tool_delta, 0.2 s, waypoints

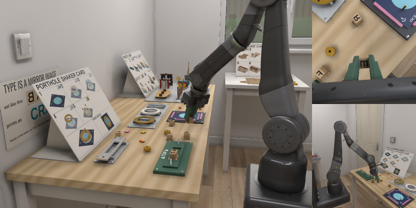R 138 383 1201, -22 92 31, 83 2 55, 19. Base. Camera 452, 0 26 97, 100 1 0

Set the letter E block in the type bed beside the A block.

R473459473495500520492 B500500500
